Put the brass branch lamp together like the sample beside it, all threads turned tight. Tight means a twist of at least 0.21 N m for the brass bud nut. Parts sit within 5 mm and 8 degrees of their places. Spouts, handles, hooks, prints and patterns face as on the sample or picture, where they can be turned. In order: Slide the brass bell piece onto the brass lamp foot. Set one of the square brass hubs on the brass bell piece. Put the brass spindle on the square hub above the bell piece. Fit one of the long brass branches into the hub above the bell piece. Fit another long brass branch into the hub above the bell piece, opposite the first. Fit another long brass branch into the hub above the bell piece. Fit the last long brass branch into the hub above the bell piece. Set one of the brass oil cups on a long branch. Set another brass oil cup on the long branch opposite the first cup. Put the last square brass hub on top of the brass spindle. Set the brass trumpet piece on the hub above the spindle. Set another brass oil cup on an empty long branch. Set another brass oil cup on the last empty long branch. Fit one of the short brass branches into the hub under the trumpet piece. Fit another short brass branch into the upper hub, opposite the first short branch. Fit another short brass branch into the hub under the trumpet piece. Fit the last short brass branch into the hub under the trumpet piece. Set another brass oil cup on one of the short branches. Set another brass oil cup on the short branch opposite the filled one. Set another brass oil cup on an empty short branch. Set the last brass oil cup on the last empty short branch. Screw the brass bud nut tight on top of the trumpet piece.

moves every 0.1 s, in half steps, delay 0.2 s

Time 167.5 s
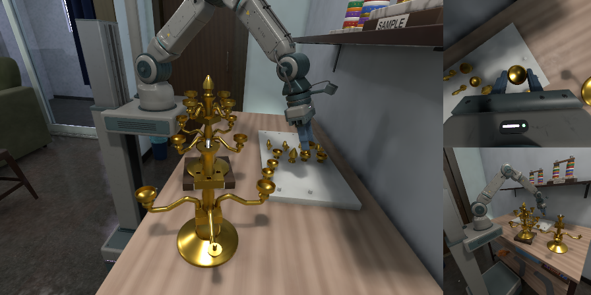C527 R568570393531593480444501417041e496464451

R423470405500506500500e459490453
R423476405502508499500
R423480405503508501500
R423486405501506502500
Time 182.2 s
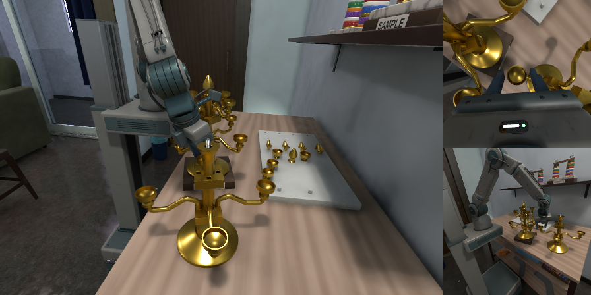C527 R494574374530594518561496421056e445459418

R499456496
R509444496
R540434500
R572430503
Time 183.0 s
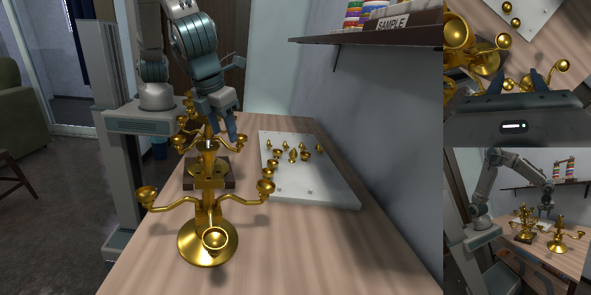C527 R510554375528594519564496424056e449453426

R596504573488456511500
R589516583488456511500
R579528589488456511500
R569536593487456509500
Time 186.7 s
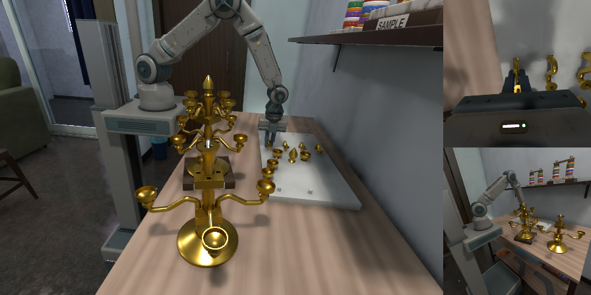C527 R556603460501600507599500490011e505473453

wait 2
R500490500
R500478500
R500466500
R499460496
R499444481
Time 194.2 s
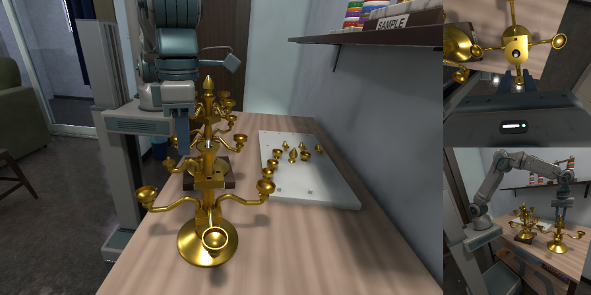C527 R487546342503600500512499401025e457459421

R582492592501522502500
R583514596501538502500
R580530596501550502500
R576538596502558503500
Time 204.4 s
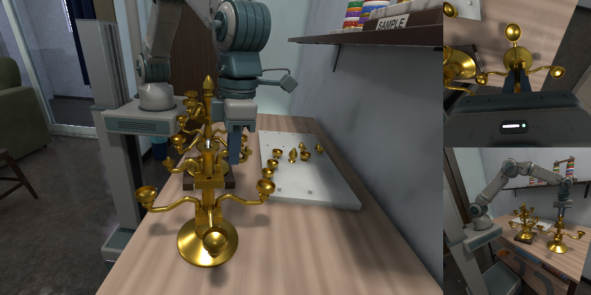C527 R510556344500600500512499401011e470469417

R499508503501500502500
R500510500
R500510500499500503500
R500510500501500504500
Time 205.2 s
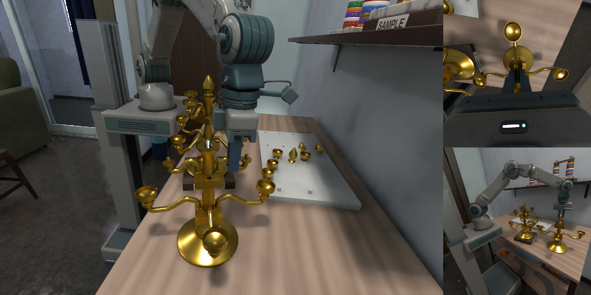C527 R510559344497600500512501401011e472471416

hold
R500500500500500500514
hold
hold
hold
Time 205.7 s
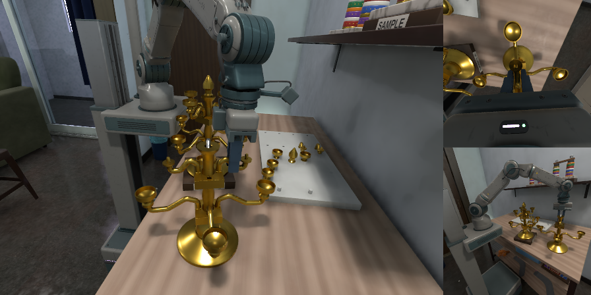C527 R510560344497600500512500401025e472471416

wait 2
R500488500
R501472502
R503452505
R506440513
R515440538
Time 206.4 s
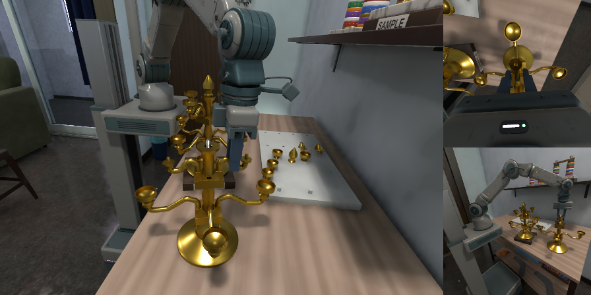C527 R510557344497600500512500401025e471470417

R526450569
R540474596500498500500
R548498612500494500500
R551518617502482499500
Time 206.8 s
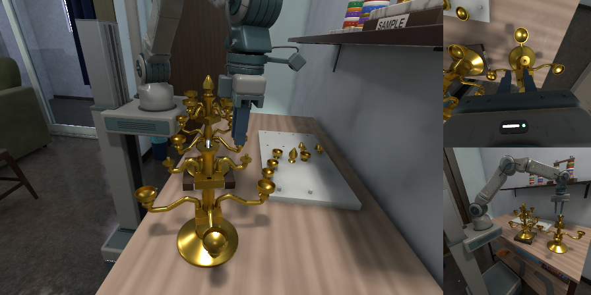C527 R513545352497600500512500401025e471463424

R553530616502468499500
R556538614501456497500
R558542613502450496500
R557546611502450496500
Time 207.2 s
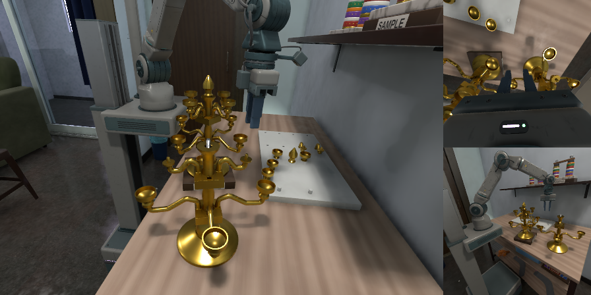C527 R524548376498600499525500403025e472454437

R559548607502450496500
R561550606503448498500
R562552605503448498500
R566554603503448498500
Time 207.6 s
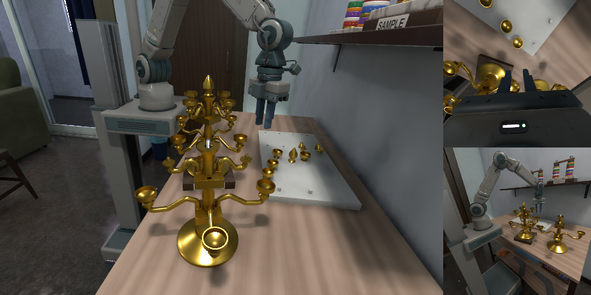C527 R536557400500600500558500419025e475452443

R569554601503450498500
R571554597503450498500
R574554593503450498500
R579554589505450497500
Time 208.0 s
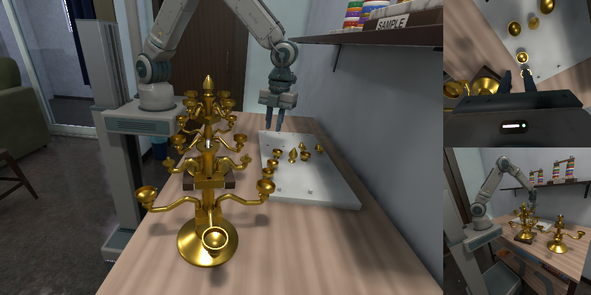C527 R550569422501600502585500447025e484457445

R585554585503454498500
R592552578502466499500
R597546570502478499500
R594538555
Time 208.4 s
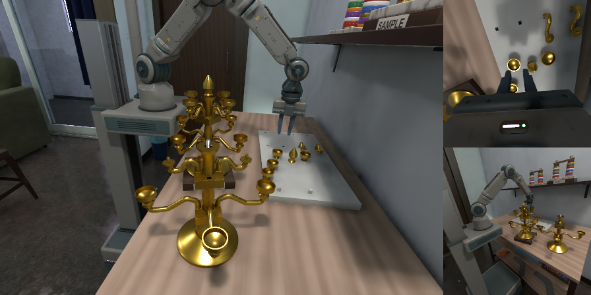C527 R566580441501600505598500480025e497468447

R585530542
R561518527
R539510515
hold
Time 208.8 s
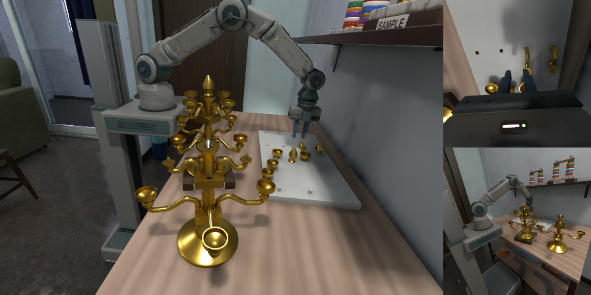C527 R586589454500600506600500490025e512483452

R506500501
hold
hold
hold
R499500498
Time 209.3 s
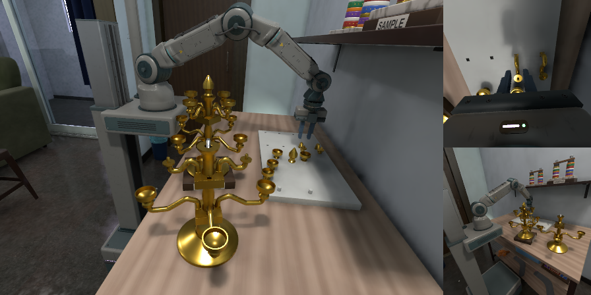C527 R591590456501600506599500490025e515488454

hold
R498500497
hold
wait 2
R500510500
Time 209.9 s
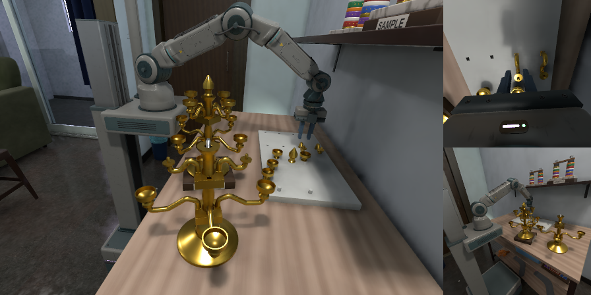C527 R591590456501600506599500490025e515488453

R500520500
R501532502
R503538501
R500540500
R500538500499500498500
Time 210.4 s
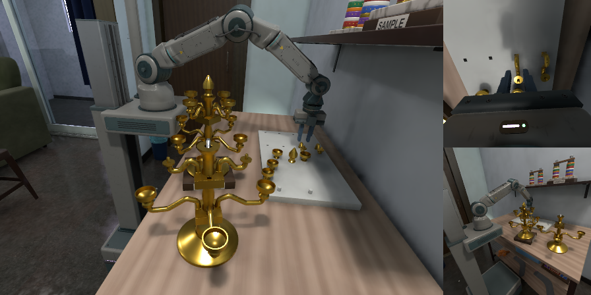C527 R591594456501600506599500490025e516490453

R500528500
R500518500
R500508500
R500504500
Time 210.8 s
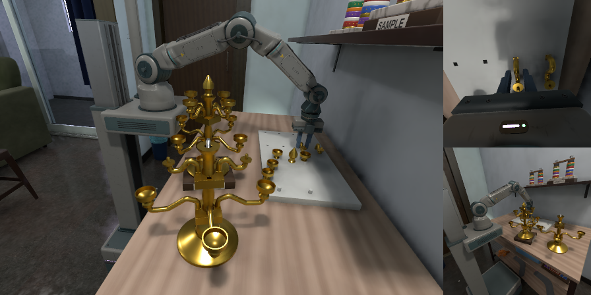C527 R591602456501600506599499490025e518494453

hold
R500502500500500500475
hold
hold
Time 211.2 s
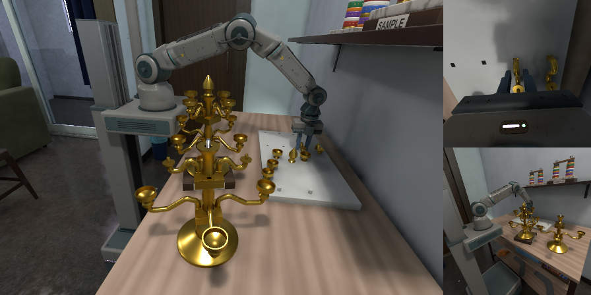C527 R591603456501600506599499490025e518495453

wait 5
R501500502
hold
hold
R501488502
R501476502
R497464502
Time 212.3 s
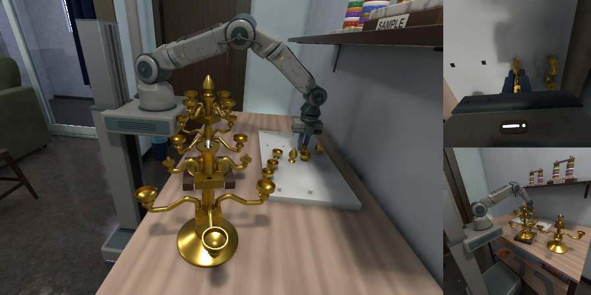C527 R591603456501600506599499490011e518495453

R489460502502500499500
R465452497503502501500
R438442486500508500500
R415434473500526500500
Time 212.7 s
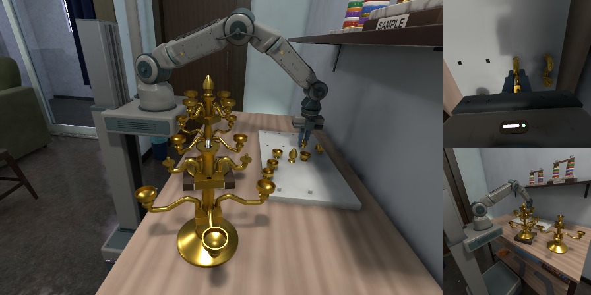C527 R590597456502600506599499490011e516490453

R404434460498546501500
R410440452499560503500
R420448445499568503500
R429454439499570503500
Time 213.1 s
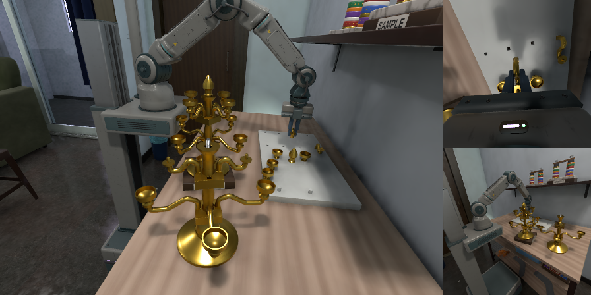C527 R574584451503600505596498472011e503472452

R430456434499570503500
R433456432499570503500
R435458428499570503500
R439460426499570503500
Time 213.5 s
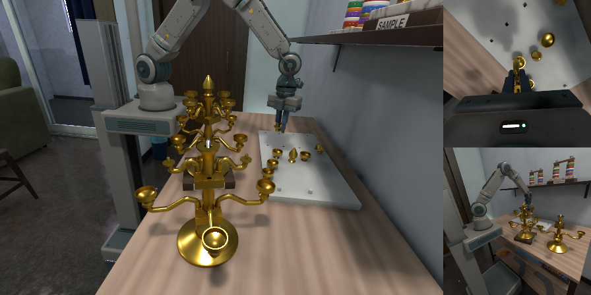C527 R558574439504600503570500429011e491459453

R439462423499570503500
R442462421499568503500
R444466419499568503500
R445468417499570503500
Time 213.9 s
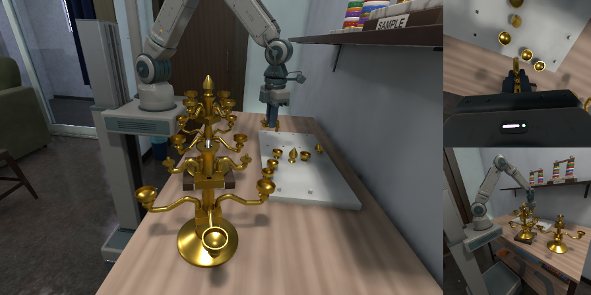C527 R545565423504600501525500403011e482452453

R446468416498570501500
R448470414501570502500
R448472414501568502500
R450476413501568502500
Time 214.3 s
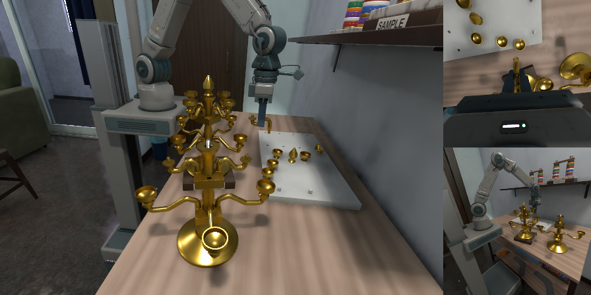C527 R533558405503600500474500403011e477450452

R450478413501570502500
R450480413501570502500
R450482411501568502500
R446488408501568502500
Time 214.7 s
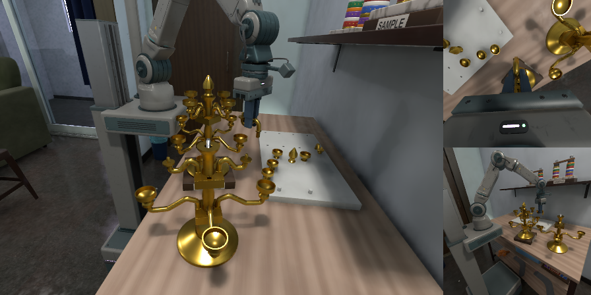C527 R522553386501600500430501429011e475451447

R441492407501566502500
R437502417500550500500
R439512430500532500500
R451516456500516500500
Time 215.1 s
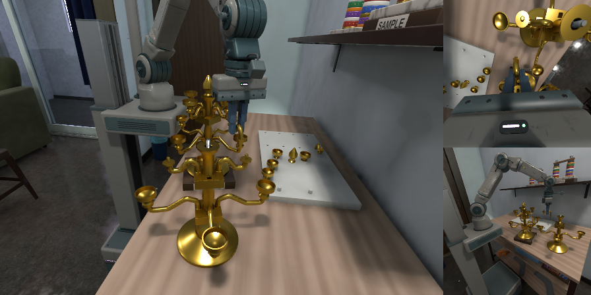C527 R511550367500600501404501472011e476456438

R467514479498506501500
R484508494
R494502499500500500500
R500500500
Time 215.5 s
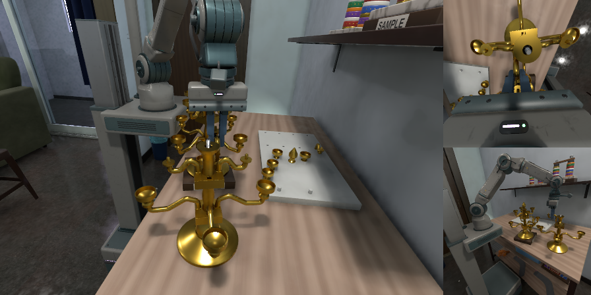C527 R501553356501600501401501487011e475459432

hold
hold
hold
R497498499
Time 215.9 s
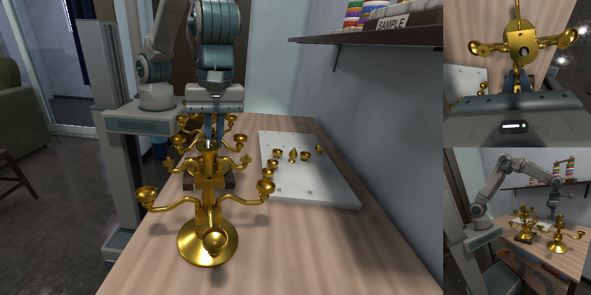C527 R500554356501600501401501487011e475459431

R493498497
R491500497
R491500497
R491500497498500501500
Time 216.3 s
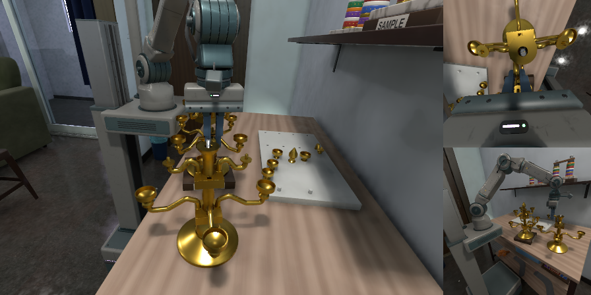C527 R499553356501600501401501487011e474459431

R489500495
R491502497
R492504496
R494506499
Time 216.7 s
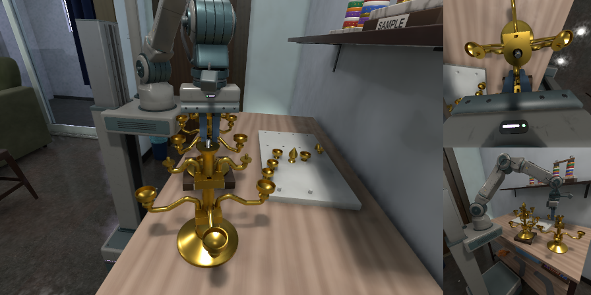C527 R497554355500600500401500487011e474459431

R497508499
R500510500
R500510500
R501510502
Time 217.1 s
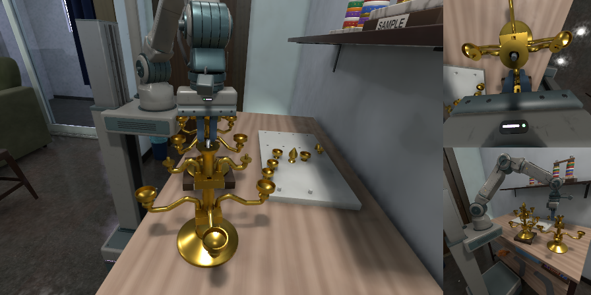C527 R496555354500600500401500487011e474459430

R500508500
R500510500
R500510500499500498500
R501510502497500499500
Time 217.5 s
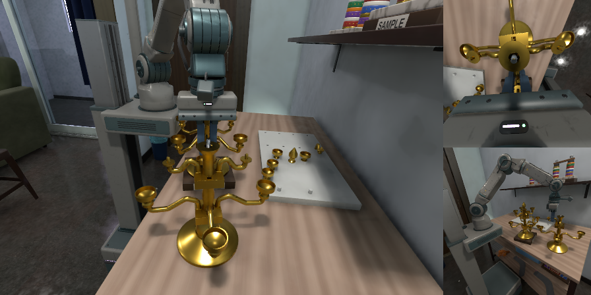C527 R496558354500600500401500487011e474460430

R499508503496500501500
R498506501496500501500
R500502500
hold
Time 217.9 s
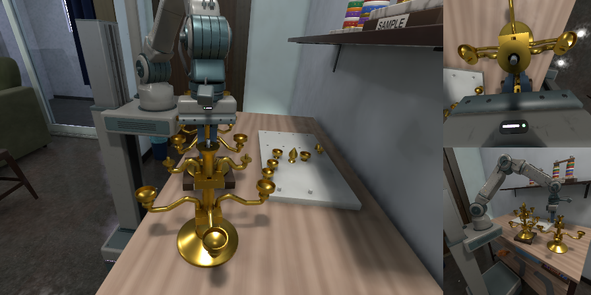C527 R496560354500600498401500487011e474460430

hold
R500500500500500500514
hold
hold
hold
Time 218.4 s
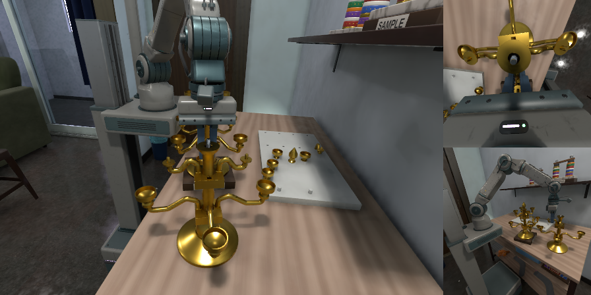C527 R496560354501600497401500487011e475460430

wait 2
R498488501
R498472501
R501450502
R503434505
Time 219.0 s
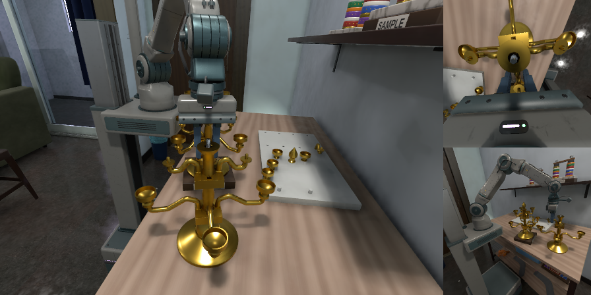C527 R496558354501600498401500487025e474460430

R507412517
R512396533
R524396558
R537416581
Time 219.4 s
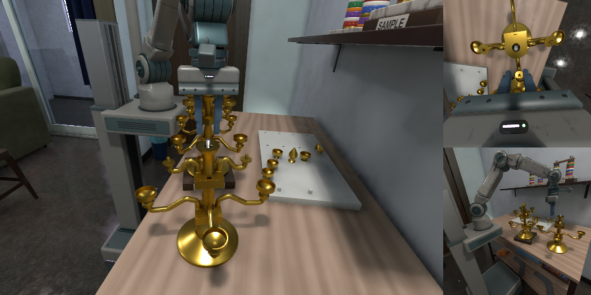C527 R497543357501600497401500487025e472455435

R546446602502502499500
R552476614503504501500
R554500618503504501500
R556518617503504501500
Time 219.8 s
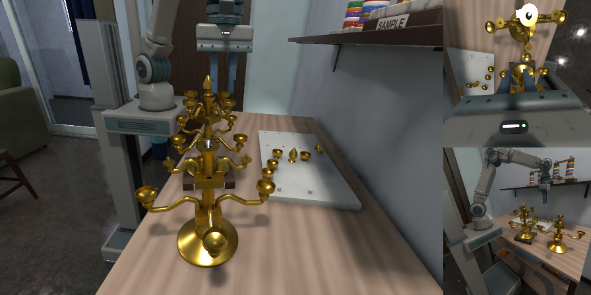C527 R505527375501600498401501488025e467446450

R555530615503506501500
R556536614503506501500
R557544611504506499500
R556548609504506499500
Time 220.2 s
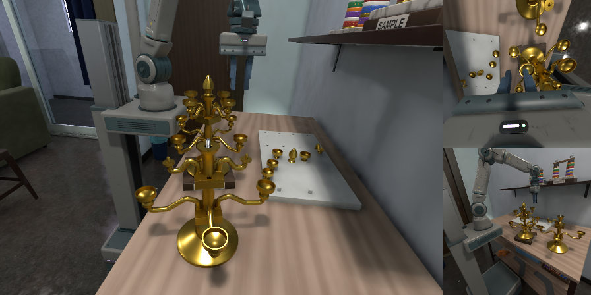C527 R516531400500600499400500492025e464441462

R556552607503506501500
R556554607502504499500
R557558604503504498500
R557560601504506499500
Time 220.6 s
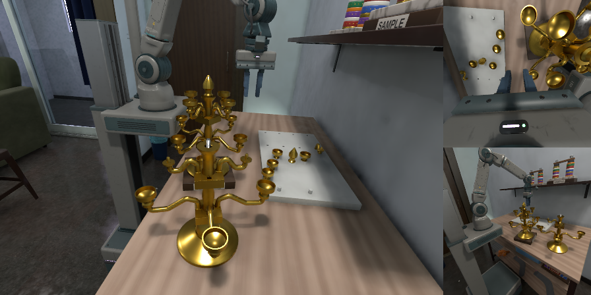C527 R528542424500600501400500496025e466441468

R558562598503506501500
R561564599502506499500
R561566596502506499500
R564566592503506498500
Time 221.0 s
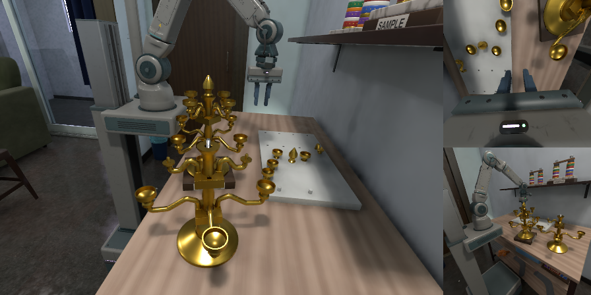C527 R541555445500600503400500500025e475444473

R567568590504504499500
R570568588504504499500
R577570581502506499500
R584570572502506499500
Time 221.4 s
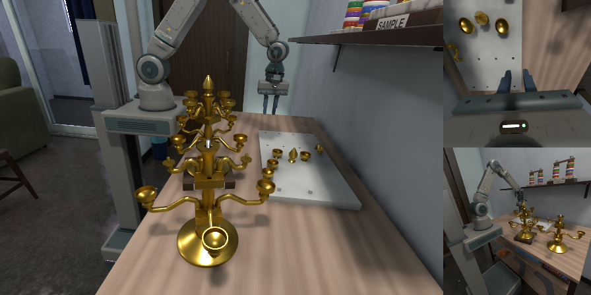C527 R554569465500600505400500504025e489452479

R594568555502504499500
R603562532503504498500
R610548496503504498500
R610534460
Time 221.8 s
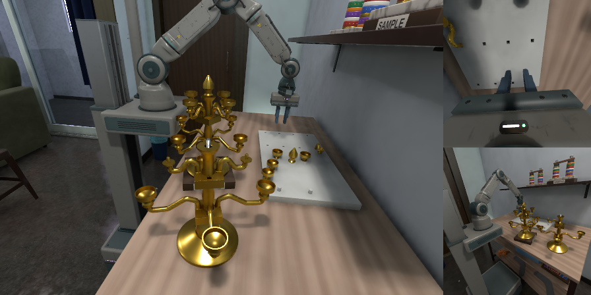C527 R573584479501600507400500508025e505466486

R604518429
R593508409
R578500405
R562498416
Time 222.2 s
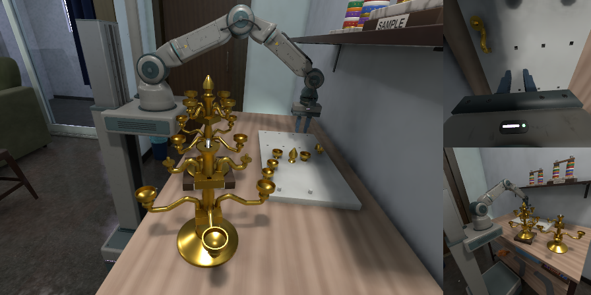C527 R596591471501600508400500510025e519487482

R542496441
R523498463
R512498482
hold
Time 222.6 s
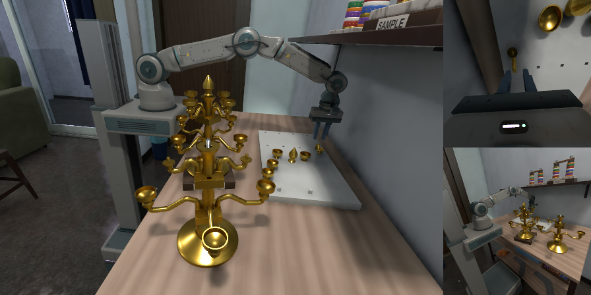C527 R607590455501600508401501510025e525504471

hold
hold
R499508498500502500500
R501520497
R501532497
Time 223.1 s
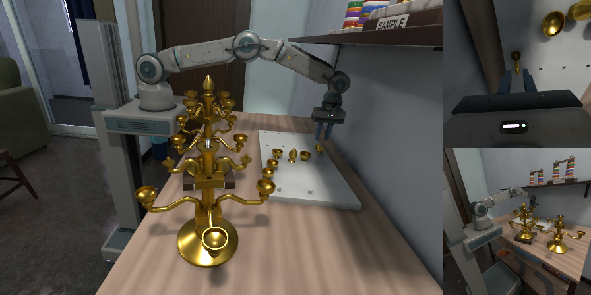C527 R608590454502600508401501510025e525507469

R502540499498502501500
R502540499
R500538500
R500526500
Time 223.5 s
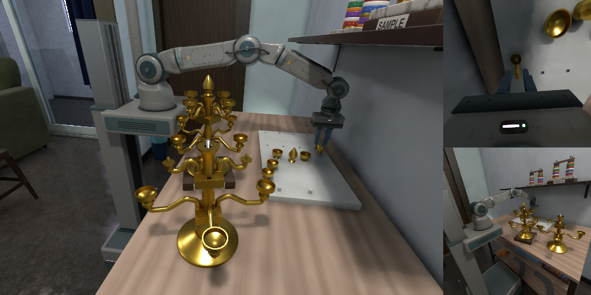C527 R608596454501600507401501511025e526511469

R498518501
R501510502
R500506500
R500502500
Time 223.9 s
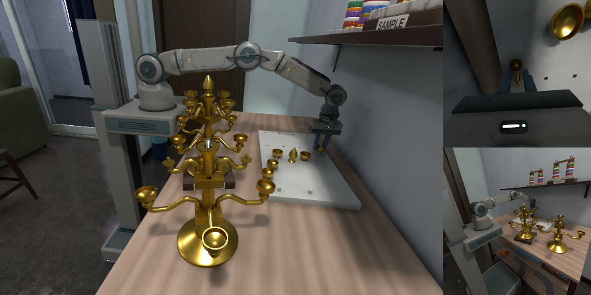C527 R609602454501600507401500512025e527515468

R500500500500500500475
R500500500
hold
hold
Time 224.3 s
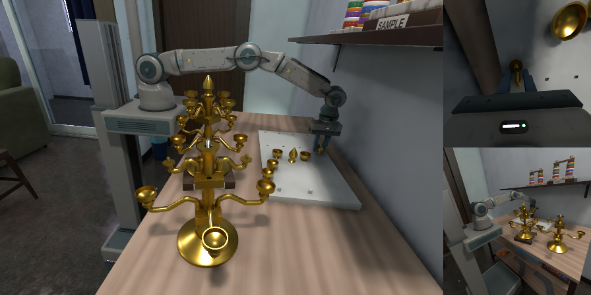C527 R609603454501600507401500512014e527516468

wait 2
R500490500
R500478500
R496466501
R486464500
